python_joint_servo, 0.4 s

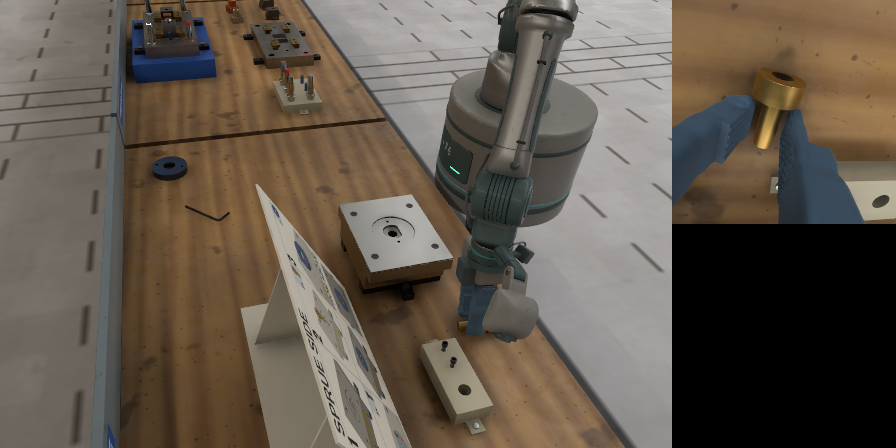R joints -53 50 100 9 23 57, 374 490 872, 3 15 -99, 20 97 15, 27. Torso joints 263. Base. Camera 818 983 1584, -27 -73 -63, -95 31 4
arm.servo_j([-0.933, 0.867, 1.737, 0.163, 0.402, 0.995])
arm.gripper.move(0.027)
torso.move(0.263)
base.move(0.000, 0.000, 0.000)

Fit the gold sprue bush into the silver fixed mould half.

arm.servo_j([-1.071, 0.800, 1.777, -0.445, 0.455, 1.675])
